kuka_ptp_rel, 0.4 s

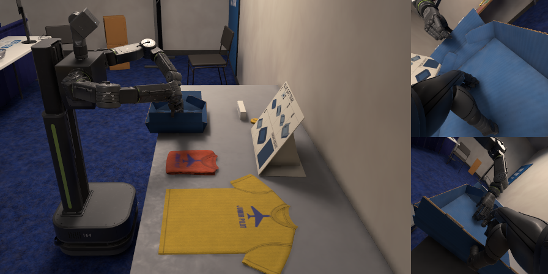R joints 105 52 -111 95 140 -55 -67, 498 -149 103, 0 15 -99, -1 99 15, 28, tips 13 11 91, 13 67 91, 5 37 62, -8 34 56, -18 33 50. L joints 99 38 -116 101 115 -33 -33, 493 56 13, 1 -3 -100, -18 98 -3, 81, tips 13 9 102, 18 -89 104, 3 -90 105, -10 -90 102, -23 -88 86. Torso joints 604. Base. Camera 628 -1746 808, 2 89 -46, 100 -2 1

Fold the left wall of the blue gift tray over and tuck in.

R: PTP_REL {A1 0.27, A2 -2.81, A3 0.29, A4 1.08, A5 -1.48, A6 2.51, A7 3.59}
R: GRIP(27.5)
L: GRIP(80.3)
L: SET_middle({middle_x -0.9, middle_y -0.3, middle_z 0.2})
